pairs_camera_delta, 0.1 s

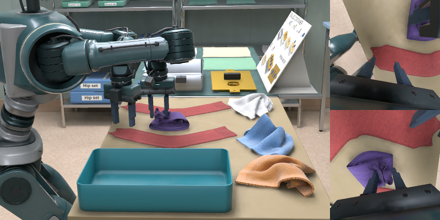R -19 13 1664, 4 95 31, -100 2 6, 36. L -129 35 1590, 4 95 32, 85 14 -50, 51. Base. Camera 576, -3 -95 -32

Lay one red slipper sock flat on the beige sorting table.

R: position x=-7 y=+0 z=+0 rotation rx=+0.0 ry=+0.1 rz=+0.1 | L: position x=+0 y=+0 z=+0
